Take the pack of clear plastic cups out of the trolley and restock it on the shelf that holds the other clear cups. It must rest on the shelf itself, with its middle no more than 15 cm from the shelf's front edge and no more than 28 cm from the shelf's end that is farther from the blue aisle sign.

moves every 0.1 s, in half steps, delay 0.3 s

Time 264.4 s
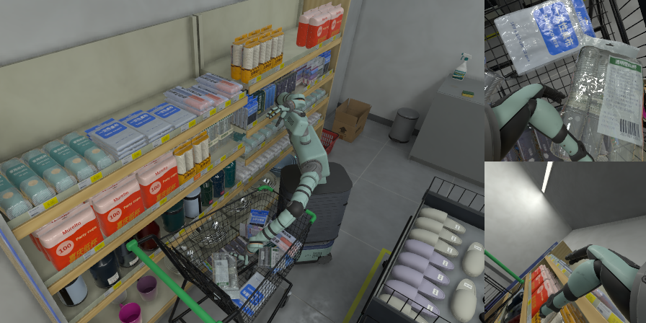C539 R544716608444565449452424456081t513490603i518589604m503590605e569739707 L500905529412546513458413525081t512523597i518411604m504410606e579813549

L512494501504472516500e472484513
L511494499504474516500e483490510
L511494499505474514500e490498506
L511494499505476512500
L510496501504482509500
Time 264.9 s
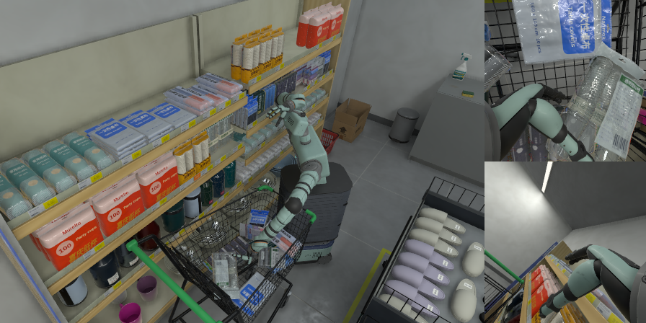C539 R544716608444565449452424456081t513490603i518589604m503590605e569739707 L503904527406533491467406509081t511523597i518411604m504410606e575808551

L508496502502488507500
L504494501501492502500
hold
L501496502500500500500
hold
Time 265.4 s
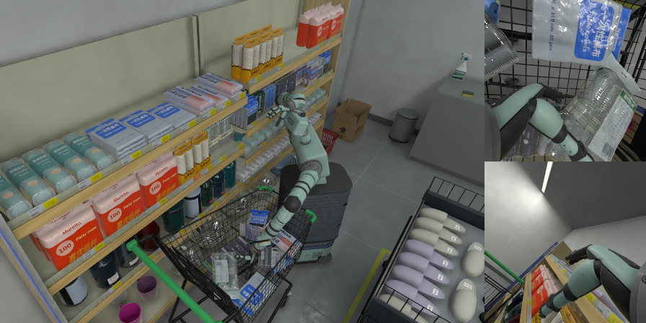C539 R544716608444565449452424456081t513490603i518589604m503590605e569739707 L506904526406524474475403500081t511524597i518411604m504410606e574807552

hold
L501498502
R497510503e491518494 L501512502e516528488
R493528502501500498500e478542488 L501528502e525550478
R494538500e470562480 L502536501e520552478
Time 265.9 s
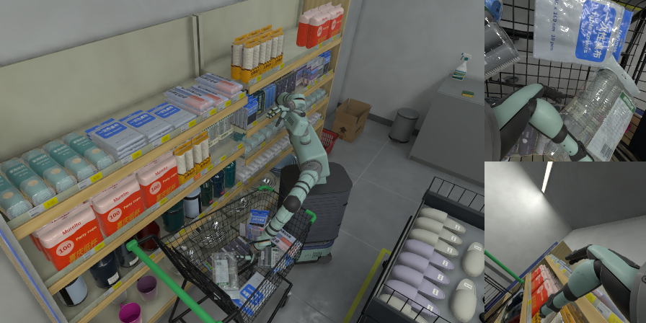C539 R544716608444565449452424456081t513490603i518589604m503590605e569739707 L506904526407524473475403499081t511524597i518411604m504410606e574806552

R500530500e473560476 L498526501e510538486
R511512505499500502500e484540481
R519494507e494514490 L501488502
Re497502495
hold
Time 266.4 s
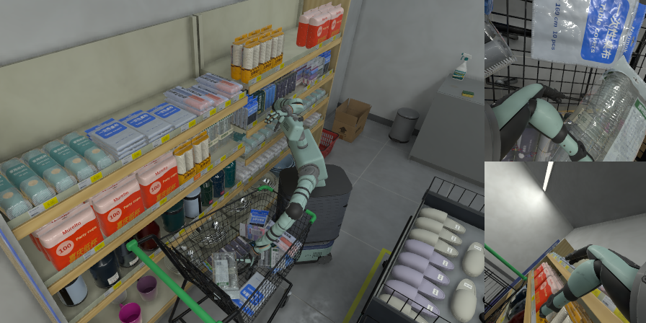C539 R542724607444566449451425456081t513490603i518589604m503590605e563750704 L506912526407525473475403499081t511524597i518411604m504410606e578816548

hold
hold
L489496495499500502500
L476494488499500504500e484516506
L466494481498502506500e477522508
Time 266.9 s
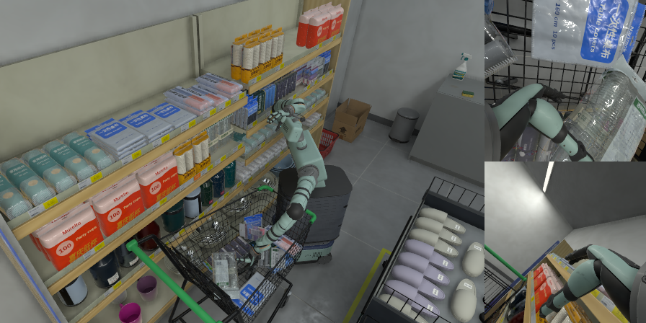C539 R545724608444565449452424456081t513490603i518589604m503590605e563751703 L506911526407524473476403499081t511524597i518411604m504411606e579816547

L459494477498502506500e475528510
L459494475499500504500
L462494478
L471494484499500502500
L480492489
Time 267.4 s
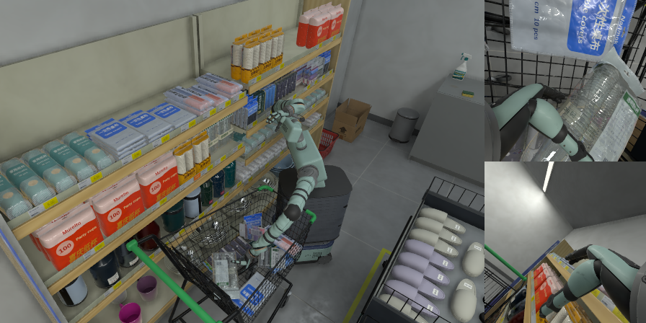C539 R544724608444565449452424456081t513490603i518589604m503590605e563752703 L498911522406521474479402500081t511524597i518411604m504411606e575820549

L491494496
hold
hold
hold
hold
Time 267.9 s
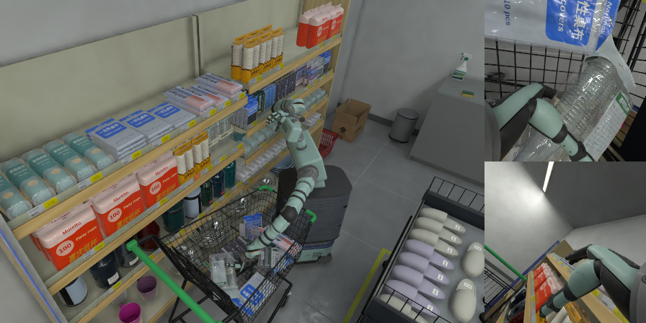C539 R544724608444565449452424456081t513490603i518589604m503590605e563751703 L491911517405519474480402500081t511524597i518411604m504411606e572824550

L490492497500498500500
L481490493501494498500
L473488491501494496500
L471486490500494494500
L475486491500494494500
L481488493
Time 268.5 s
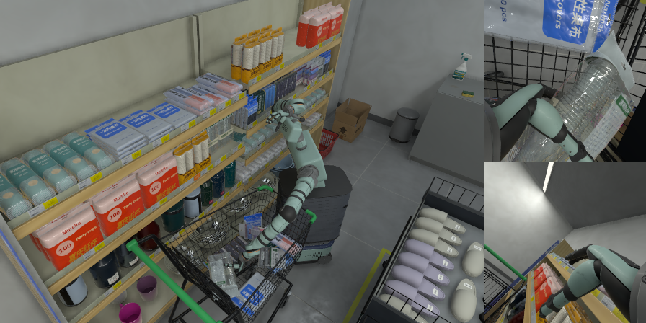C539 R544724608444565449452424456081t513490603i518589604m503590605e563751703 L489910516406520472480402499081t511524597i518411604m504411606e570824551

L492492498500496500500
L500494500
hold
hold
hold
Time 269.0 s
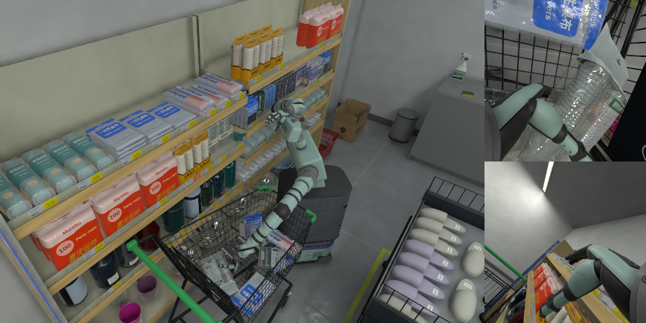C539 R544724608444565449452424456081t513490603i518589604m503590605e563751703 L483909513408523468476403497081t511524597i518410604m504411606e563825556

hold
L499494502t501489506i500502501m500501500
Lt501480507i500507501m500507499
L497496503t501477506i500512501m500512499
L497496503i500512500m500512500
L498496501t500487501i500512500m500513500
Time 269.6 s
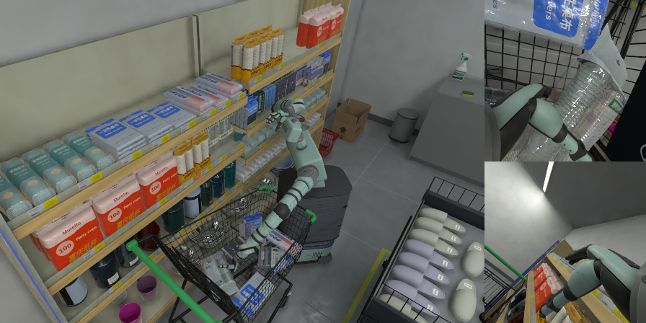C539 R544724608444565449452424456081t513490603i518589604m503590605e563751703 L483908513408523468476403497081t512519600i518411604m504411605e563825556

L498496501t500487500i500513500m500513500
L497496503t500488500i500513500m500512500
L497494503t500502500i501506500m500512500e499516502
L498494501t500501500i501500500m500506500
L498494499t501487500i500507500m500503499
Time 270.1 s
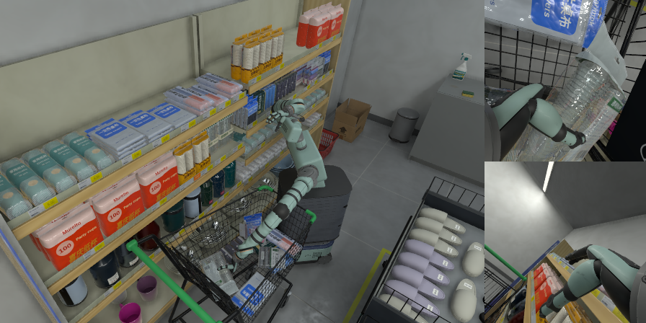C539 R544724608444565449452424456081t513490603i518589604m503590605e563751703 L482909513408523468476403497055t512496604i517429605m504429605e562826556

Lt501474498i500514498m500505498
L499494504t502467496i499519497m500509498
L499494504t502470495i500518497m500511498
Lt502474494i500517496m500512497
Lt502476493i500516496m500513497
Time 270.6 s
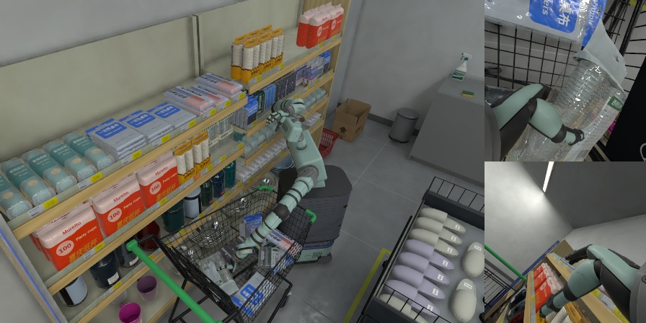C539 R544724608444565449452424456081t513490603i518589604m503590605e563751703 L481909513408523468476403497044t512491604i518435605m504432605e562827557

Lt502476493i500516496m500513497
hold
L501494502t503477493i499515496m499511497
Li499515496m499511497
Lt503476493m500512497
Li500515496
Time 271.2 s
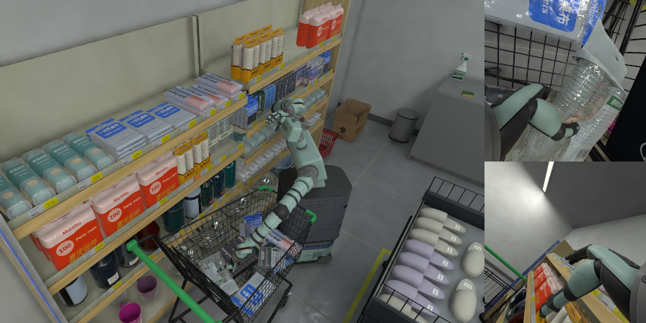C539 R544724608444565449452424456081t513490603i518589604m503590605e563751703 L480909513408523468476403497027t512481603i518444604m504439605e562827557

Lt503477493i500514496
Lt502479495i500513497m500510498
Lt502481496i500511497m500509498
Lt502483497i499510498
Lt502484497i499509498m500508498
Lt502485497i500508498
Lt502486497i500508498m500507498
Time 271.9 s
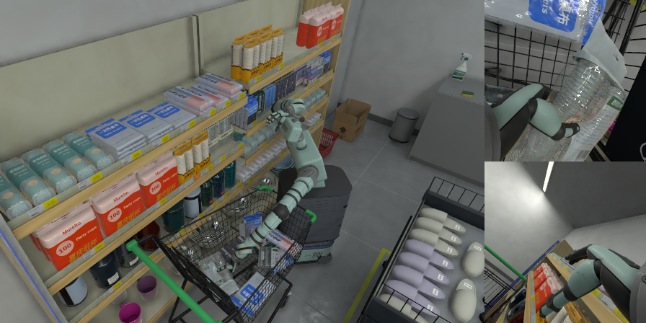C539 R544724608444565449452424456081t513490603i518589604m503590605e563751703 L480909513408523468476403497027t512482604i518445605m504440606e562827557

hold
Lt502482497i500510498m500509498
Lt502476495i500514496m500511497
Lt502473493i500516495m500512496
Lm500511496
Lt502478495i499512497m500510497
Lt502481495i499510497m500509497
Lt502482496m500508497
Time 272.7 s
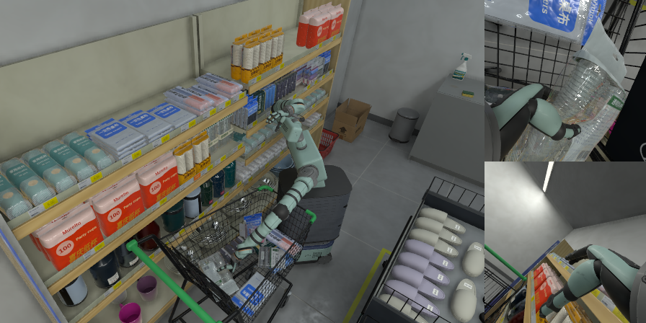C539 R544724608444565449452424456081t513490603i518589604m503590605e563751703 L480909513408523468476403497028t512484604i518445605m504441606e562827557

Lt502484497i500509498m500507498
Lt502485497i500508498
hold
Lt502484497
Lt502482497
Lt502480496i500511497m500509497
Lt502479496i500512497
hold
Lt502478495i500512497
hold
Lt502480496
Li500511497
Lt502481496
Li500510497
Lt502482496
hold
Lt502481496
Lt502480496i499511497
Lt502479495
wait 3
Lt502480496
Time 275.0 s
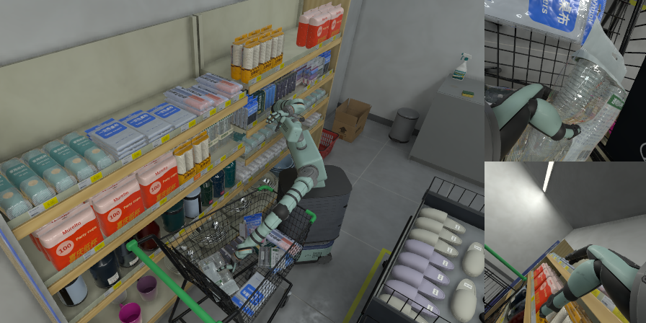C539 R544724608444565449452424456081t513490603i518589604m503590605e563751703 L480909513408523468476403497029t512484604i517444605m504440606e562827557

Lt502481496
hold
hold
hold
hold
hold
Lt502481496
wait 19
L519480507499504498500
L536464512497510495500
L546450514495516495500
L550444515496522493500
L545446516494526490500
L539450516493526488500
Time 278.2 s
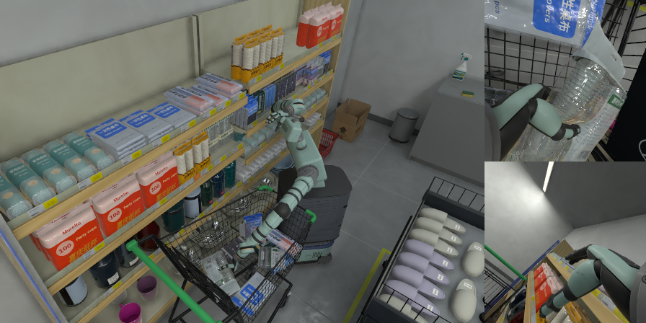C539 R544724608444565449452424456081t513490603i518589604m503590605e563751703 L484906514408525470474403499029t512484604i517444605m504440606e564821555

L535452517495528488500
L533452517495528488500
L533454515494526490500
L531458516494524490500e547488486
L526466513496520493500
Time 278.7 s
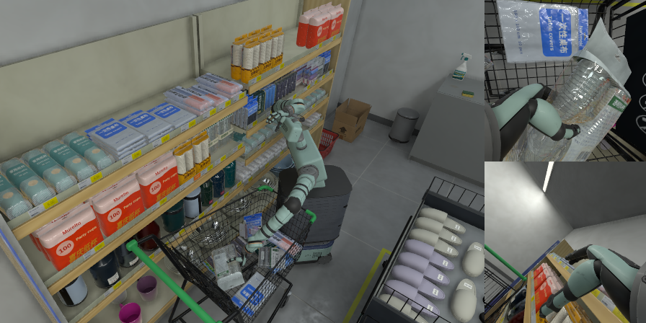C539 R544724608444565449452424456081t513490603i518589604m503590605e563751703 L494895517406532487467406509029t511484604i517444605m504440606e576806549

L518472509497514495500
L511482507
L505490505
hold
hold
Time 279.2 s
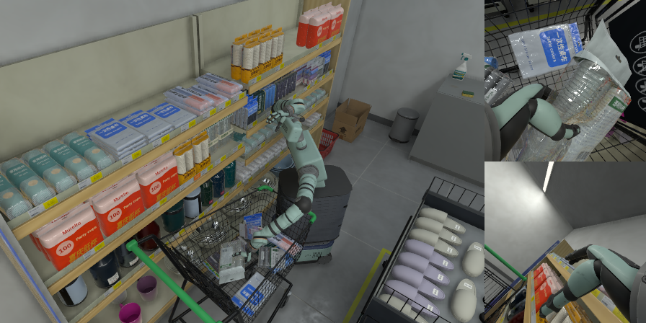C539 R544724608444565449452424456081t513490603i518589604m503590605e563751703 L502885521408540506462410522029t511484604i517444605m504440606e588802546

hold
hold
hold
hold
hold
hold
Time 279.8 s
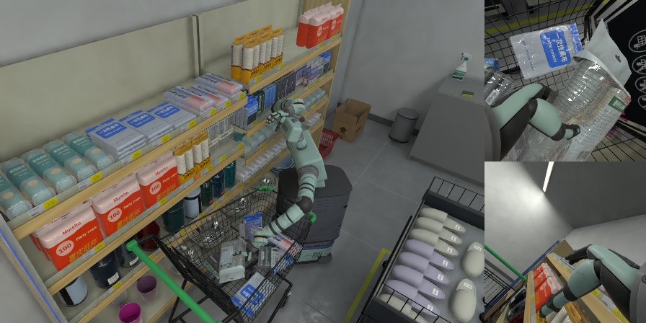C539 R544724608444565449452424456081t513490603i518589604m503590605e563751703 L502885521409540507462410522029t511484604i517444605m504440606e589801546

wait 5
R505492503499500502500 L503490505
R509480504e508484502 L501474502e507498498
R513464505499500502500e520458511 L501456502499500502500e513488497
R517448507e529440514 L505442503e513474499
R513442505499500502500e530440510 L507438506e510470501
R503446505e525444507 L503444505e506472502
R497456503e517450507 L499454504e501476502
R495462503e513452505 L499462502e499478504
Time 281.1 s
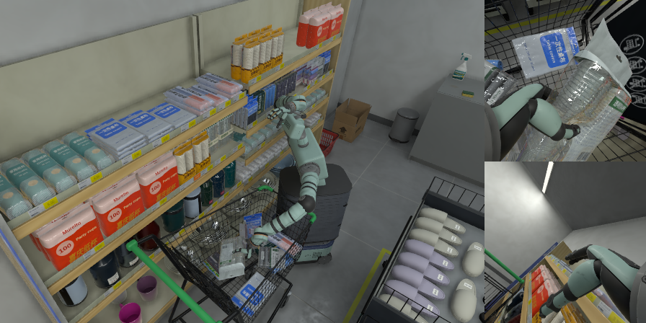C539 R546717608443564449453423456081t513490603i518589604m503590605e568743705 L502877521408539507463410522029t511484604i517444605m504440606e592798546

R495462503e514452504 L501462502e501478504
R499462504e514452504 L503460503e501482504
R497464503499500498500e512454503 L503464503e501486504
R495474503e509456506 L501476502e498496506
R491490502501500498500e505474503 L501492502499500498500e497510503
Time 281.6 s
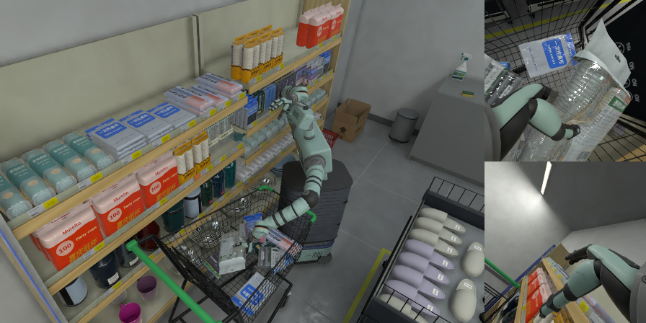C539 R546705608443564449453423456081t513490603i518589604m503590605e574728708 L502865521408539507463410522029t511484604i517444605m504440606e594790546

R493500502 L501500502e498514501
L501500502500500500500
L499492502
hold
hold
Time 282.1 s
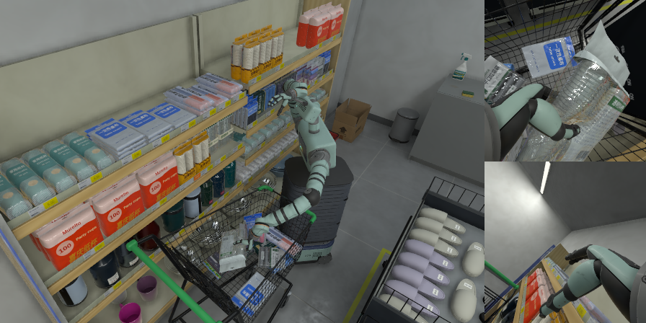C539 R544700608444565449452424456081t513490603i518589604m503590605e577718710 L503861521409541507462410522029t511484604i517444605m504440606e595789547

hold
E499488
E498462
E496428
E494400
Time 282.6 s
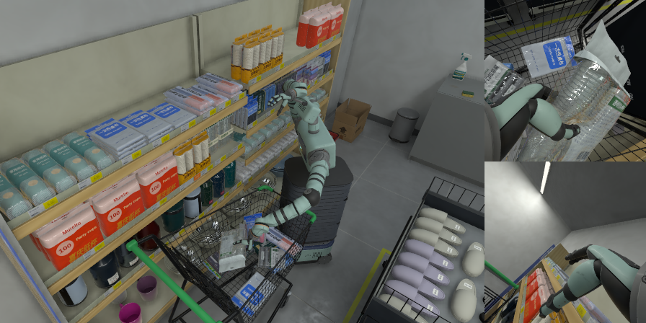C539 R544700608444565449452424456081t513490603i518589604m503590605e577718710 L502861521409540507462410522029t511484604i517444605m504440606e595789547

E493386
E493392
E495416
E497450
hold
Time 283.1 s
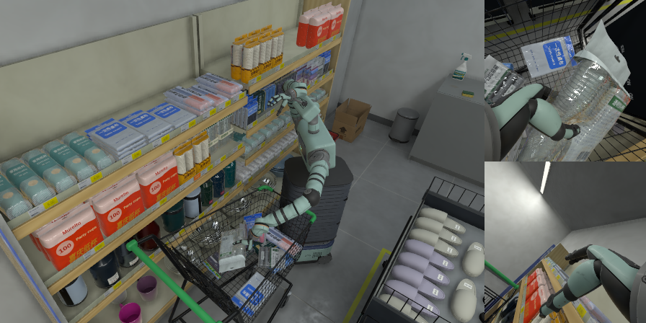C539 R544700608444565449452424456081t513490603i518589604m503590605e577718710 L502861521409540507462410522029t511484604i517444605m504440606e595789547

hold
hold
hold
hold
hold
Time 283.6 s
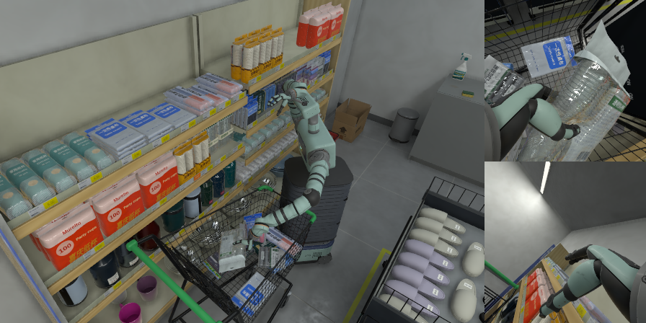C539 R544700608444565449452424456081t513490603i518589604m503590605e577718710 L502861521409540507462410522029t511484604i517444605m504440606e595789547

L504482501494504507500
L504466501487506513500
L506454499482508518500
L506448499479512522500
L504446499476514523500
L504448501479512522500
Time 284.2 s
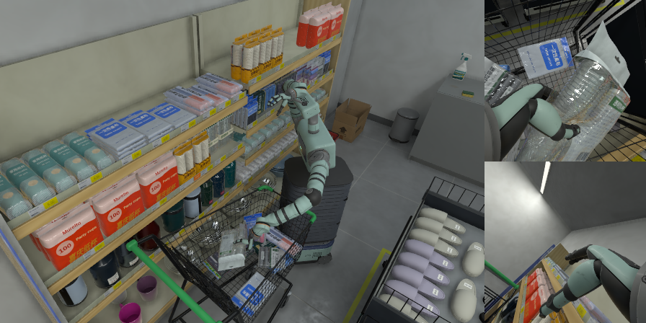C539 R544700608444565449452424456081t513490603i518589604m503590605e577718710 L502858521407536507467410527029t511484604i517444605m504440606e598787546

Re499504496 L501456504484512519500e532512493
Re499504496 L502462502484510517500e539538490
L506464499484508517500e539542492
L507454497484508519500e536536494
Re497504495 L507446497481510522500e534532495
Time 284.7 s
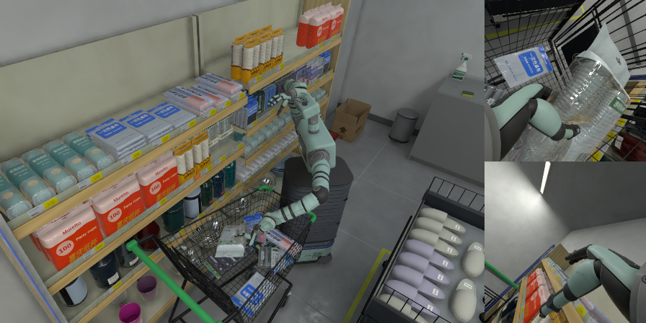C539 R544700608444565449452424456081t513490603i518589604m503590605e577718710 L502845520403520513488413547029t511484604i517444605m504441606e606783544

L505444497478512526500e529528496
L502444498478512526500e527526498
L502442498476512525500
L503444497476512525500
L505444497478512526500
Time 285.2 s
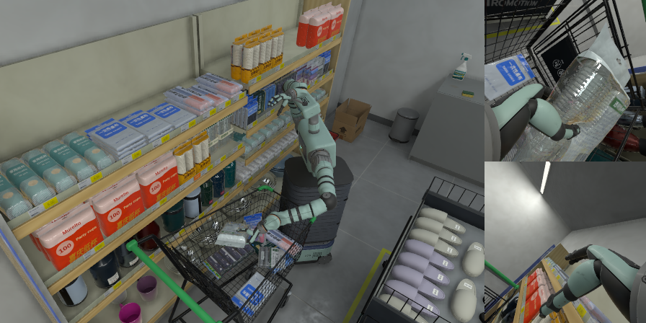C539 R545700608444565449452424456081t513490603i518589604m503590605e577719710 L504835519402507518505421560029t511484604i517444605m504441606e617791543

L506444499478512526500
L504446501478514526500
L503446503478514524500
L501448513478516524500e496498499
Re498500498 L501452523480518524500e494494501
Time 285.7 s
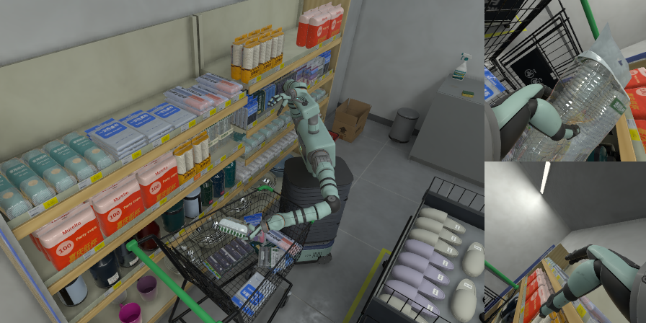C539 R544700608444565449452424456081t513490603i518589604m503590605e577719710 L504818518406489531531442575029t511484604i517444605m504441606e622796543

L501454533482520525500e490494500
L500458545483522523500
L500466555486524519500
L498468565488526518500
L498472573488528518500
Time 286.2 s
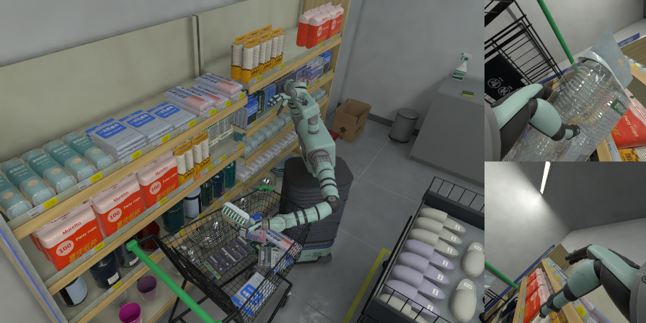C539 R544700608444565449452424456081t513490603i518589604m503590605e577719710 L504805522416477549554467577029t511484604i517444605m504441606e622795543

L499476580488530516500
L498478584488532516500
L496478583488532516500
L496476583489530514500
L496476583491530514500
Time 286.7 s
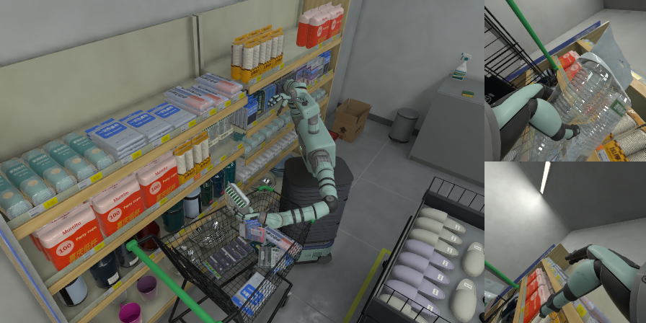C539 R544700608444565449452424456081t513490603i518589604m503590605e577719710 L503798541435472571576487564029t511484604i517444605m504441606e619796543

L498476585490530516500
L496476585488530516500
L498474585489530514500
L500472584489530514500
L502468584488530516500
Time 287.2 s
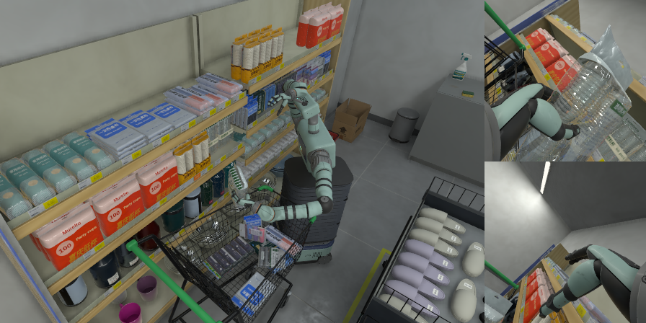C539 R544700608444565449452424456081t513490603i518589604m503590605e577719710 L502793564462473589591504540029t511484604i517444605m504441606e612798543

L504464585486530515500
L508458584487530513500t503480496
L512454585487530513500
L514450585488530516500
L516448585488530516500
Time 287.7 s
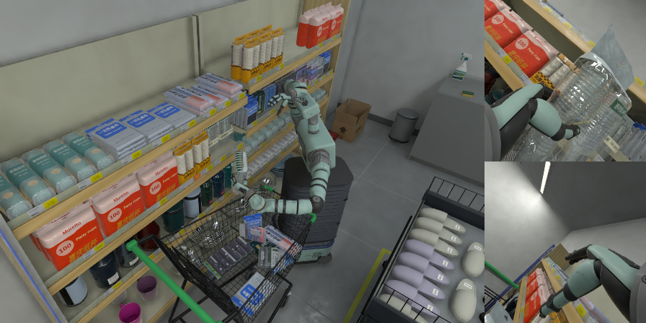C539 R544700608444565449452424456081t513490603i518589604m503590605e577719710 L503786587493480598597521512029t511484604i517444605m504441606e601799545

L520446584487528513500
L522442585487528513500
L522440585486528515500
L522442585486528515500
L521444580487528513500
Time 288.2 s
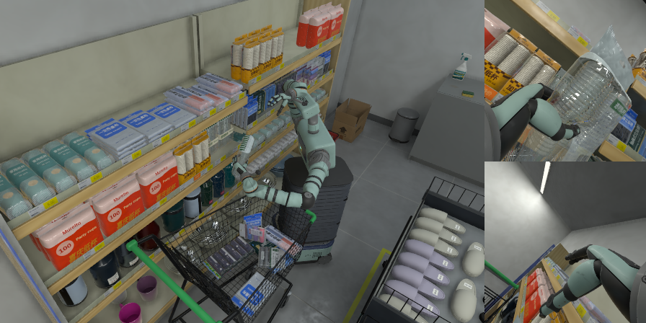C539 R544700608444565449452424456081t513490603i518589604m503590605e577719710 L507774609522493597592534481029t511485604i517444605m504441606e589795549

L520446576489526514500
L519456564492520510500
L516466549492514508500
L510478529495508505500
L506490511
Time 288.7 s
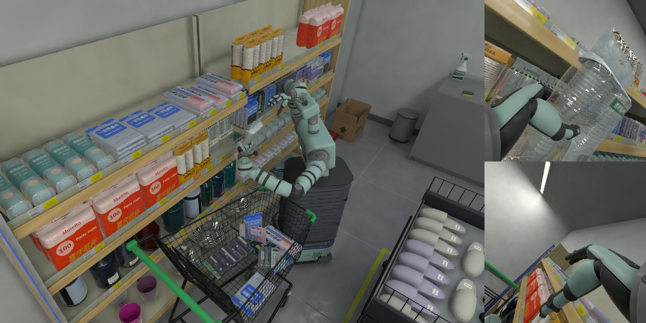C539 R544700608444565449452424456081t513490603i518589604m503590605e577719710 L513760631547509588578541453029t511485604i517444605m504441606e575788557

hold
hold
hold
hold
hold
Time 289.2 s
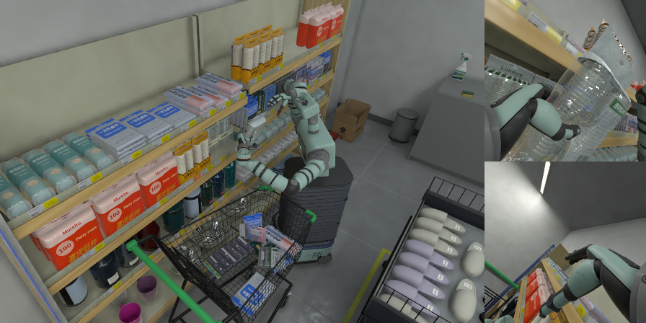C539 R544700608444565449452424456081t513490603i518589604m503590605e577719709 L515756637553514584573542446029t511485604i517444605m504441606e571785560

hold
L503498503
hold
hold
hold
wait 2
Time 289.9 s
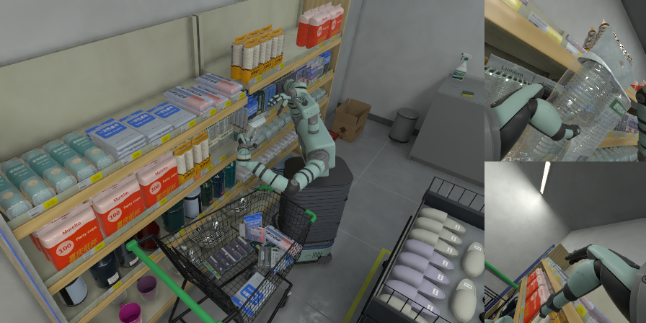C539 R544700608444565449452424456081t513490603i518589604m503590605e577719710 L515756637553514584573542447029t511485604i517444605m504441606e571785560

hold
hold
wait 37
L491496514
L476498525502502500500
L463500537
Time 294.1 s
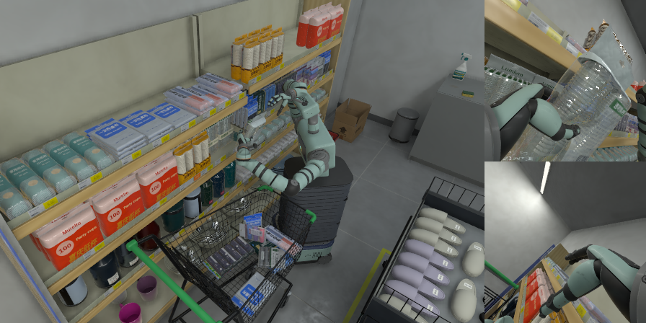C539 R544700608444565449452424456081t513490603i518589604m503590605e577719710 L515756637553514584573542447029t511485604i517444605m504441606e571785560

L456500543
L453500547502500498500
L455498545
L455500545
L456502543500498498500
